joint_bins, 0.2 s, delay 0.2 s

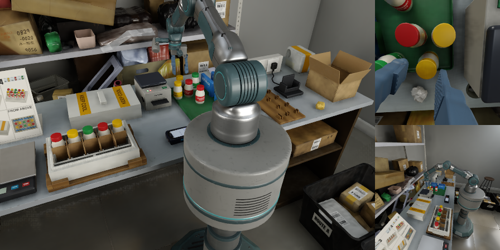R joints -3 63 62 0 55 13, 742 38 127, 0 0 -100, 18 98 0, 48. Torso joints 241. Base. Camera -651 340 790, 79 -21 -58, -25 -97 1

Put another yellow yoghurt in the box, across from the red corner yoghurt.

128 132 127 129 124 128 92 128 128 128 128
